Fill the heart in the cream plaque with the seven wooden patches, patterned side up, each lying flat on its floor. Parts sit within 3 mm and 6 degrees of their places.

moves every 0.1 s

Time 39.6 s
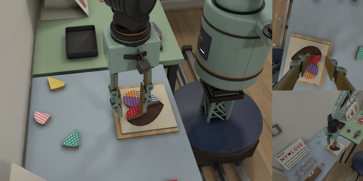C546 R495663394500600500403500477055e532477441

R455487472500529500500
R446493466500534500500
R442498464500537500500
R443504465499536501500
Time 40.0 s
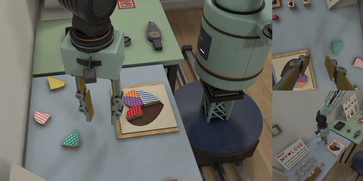C546 R474659381501600501403501523055e523483437

R448509468499533501500
R460513476499525502500
R473517483499517502500
R486512492498509503500
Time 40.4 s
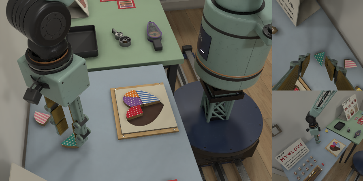C546 R457664371502600501418501557055e512495430

hold
R500500500
hold
hold
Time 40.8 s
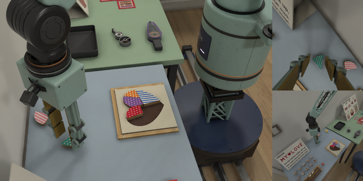C546 R456665370500600500420500560055e512495430

hold
R500506500
R500511500
R499513500
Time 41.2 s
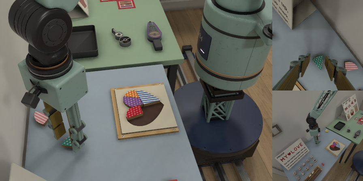C546 R456667370500600500420500560055e511496429

R500509500
R500506500
R500505500
R500503500
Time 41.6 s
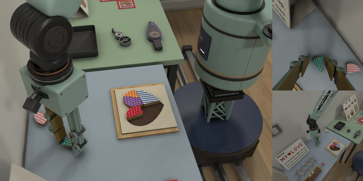C546 R456670370500600500420500560055e510498428

R500502500
R500501500500500500480
hold
hold
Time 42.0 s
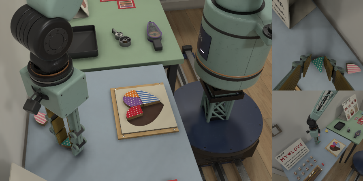C546 R456671370500600500420500560041e510499428

hold
hold
R500500500500500500494
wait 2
R500495500
R501490501500499500500
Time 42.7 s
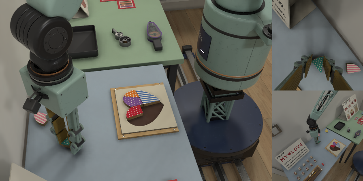C546 R456670370500600500420500559040e510498428

R508484504500496500500
R518483507500492500500
R532482512501485500500
R544485517501478500500
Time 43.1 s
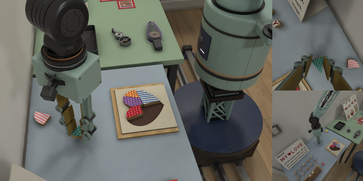C546 R465663374499600499411499545040e516491432

R555490522501473499500
R561493525501471499500
R564497525502469498500
R564500525502469498500
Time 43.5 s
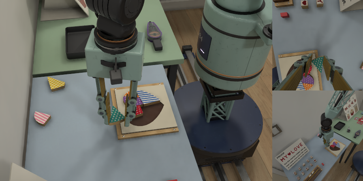C546 R491660384498600499400498504040e531479437

R559504524502471497500
R551507521502476497500
R538511515502482497500
R525513510501488498500
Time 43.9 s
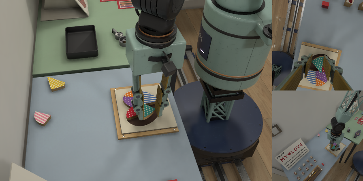C546 R510664392498600499404498472040e541474438

R512509505501494498500
hold
hold
hold
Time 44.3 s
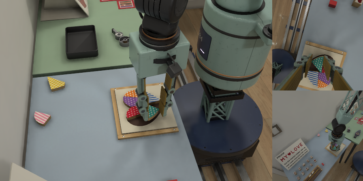C546 R512665393500600500405500469040e541475437

hold
hold
R500501500
hold
R500503500
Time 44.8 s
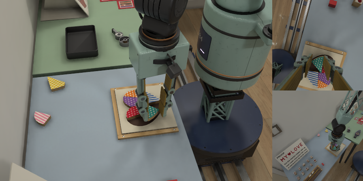C546 R512665393500600500405500469040e541475437

R500504500
R499505500
R499504500
R499504500
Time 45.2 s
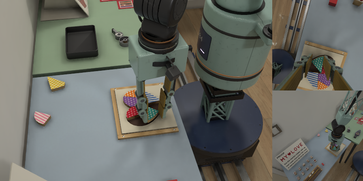C546 R511667393500600500405500469040e540476436

R500505500
R500504500
R500503499
R500502499
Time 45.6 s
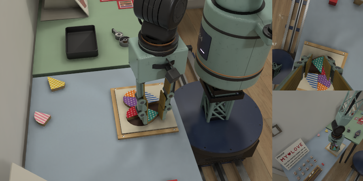C546 R511669393500600500405500469040e539477434

hold
R500501500500500500510
R500500501500500500507
hold
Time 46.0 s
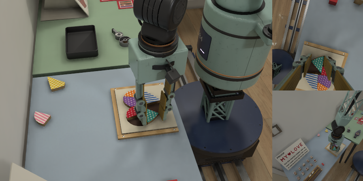C546 R511669393500600500405500469047e539478434

R500500500
hold
hold
hold
R500495500
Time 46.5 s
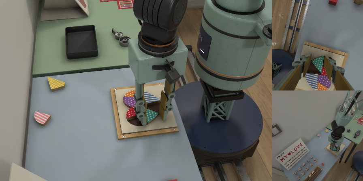C546 R511669393500600500405500469047e539478434

R500490500
R496486500500504500500
R489487500500509500500
R479488500500517500500
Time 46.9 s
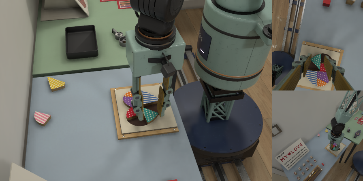C546 R508664393500600500403500477047e540475438

R471489500500524500503
R461491499500532500500
R455493499500538500500
R449495499500542500500
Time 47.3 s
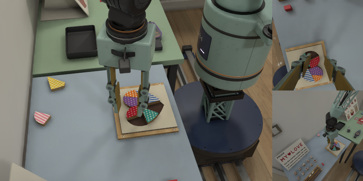C546 R492660392501600500403501526050e533476441

R446496499500545501500
R442497499500547501500
R441500499501548501500
R441501499501548502500
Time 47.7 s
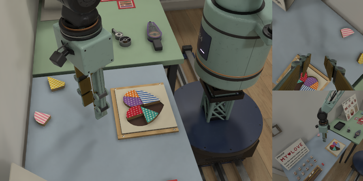C546 R468659392502600500442501581050e520481443

R444503499500547502500
R447504499500544503500
R451506500500540502500
R459507498500534502500
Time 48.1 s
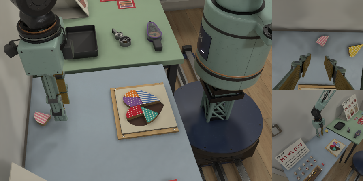C546 R447661391502600500501500600050e508489443

R466509499500528502500
R476510499500520503500
R483510500500513503500
R493507500500506502500
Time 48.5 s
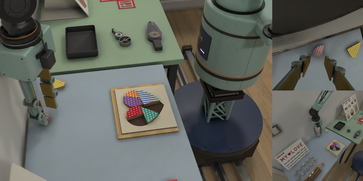C546 R437665391501600500528499596050e501495443

hold
hold
hold
R500505499
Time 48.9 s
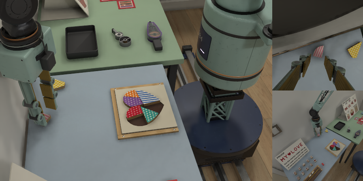C546 R437665391500600500528500596050e501495442

R500510499
R500511500
R500508500
R500506500
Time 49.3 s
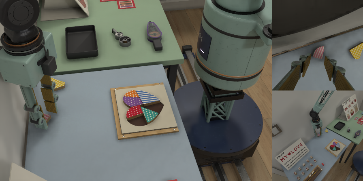C546 R437669391500600500528500596050e499498441

R500505500
R501503500
hold
R500501500500500500480
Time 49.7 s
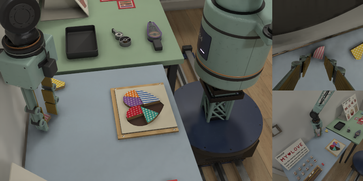C546 R437670391500600500528500596050e499498441

hold
hold
hold
hold
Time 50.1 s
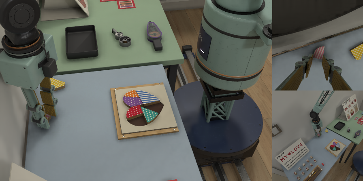C546 R437670391500600500528500596034e499498441

hold
hold
R500500500500500500494
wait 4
R500496500
R502491500
R508485500500498500500
R516483500500495500500
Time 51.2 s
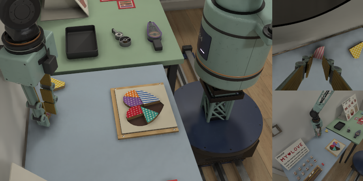C546 R438667391500600500527500596034e501496442

R530484501500491500500
R542487501500488500500
R553490500500485500500
R561491500501482499500
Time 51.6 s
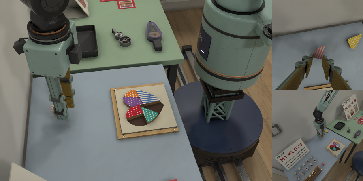C546 R454661391498600499510501599034e512486443

R567495501501481498500
R569497501501480498500
R568500501501481497500
R565503501501481497500
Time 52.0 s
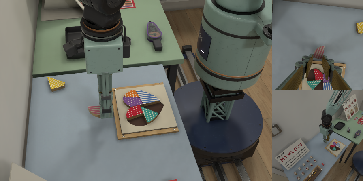C546 R483660392497600499482500598034e528478442

R557506501501483497500
R549507500501486497500
R536509500501490497500
R523511500500493498500
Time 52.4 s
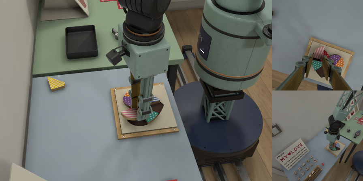C546 R503662392498600500462499593034e538475439

R511508501
R503503500
hold
hold
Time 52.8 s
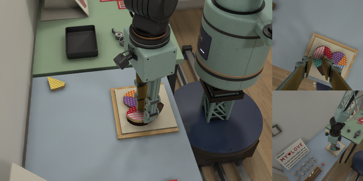C546 R506665392500600500460500591034e538476438

hold
hold
R500501500
R500502499
R500503499
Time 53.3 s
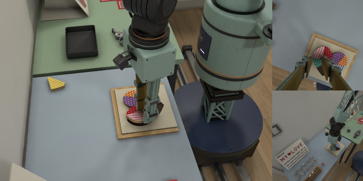C546 R506665392500600500460500592034e538476437

R500503500
R500504501
R501504501
R501504501
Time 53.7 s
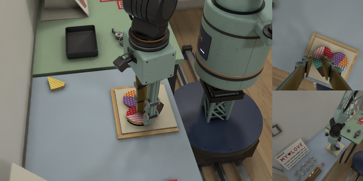C546 R506667392500600500460500592034e537477437

R501503500
R500503500
hold
R500501500500500500510
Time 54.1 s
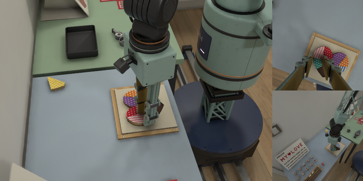C546 R506668392500600500460500591034e537478436

R500500500500500500507
hold
hold
hold
hold
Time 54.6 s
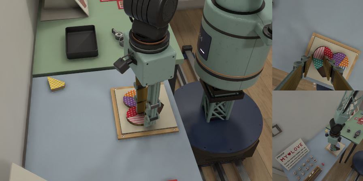C546 R506668392500600500460500591042e537478436

R501495500
R500490501
R495487504500502500500
R486488506500505500500
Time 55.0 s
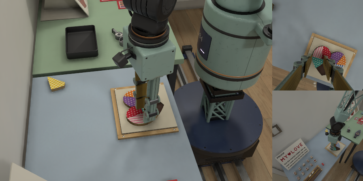C546 R505664393500600500461500592042e538475438

R475489511500508499500
R466490517500511499516
R456493522500515500500
R449494525501517501500
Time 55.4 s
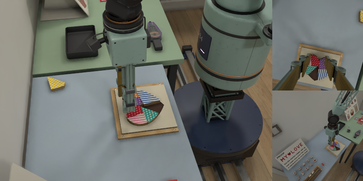C546 R490660400501600499479501598057e531474446

R442496528501519501500
R439498530501520501500
R438500531501521501500
R438502530501521501500
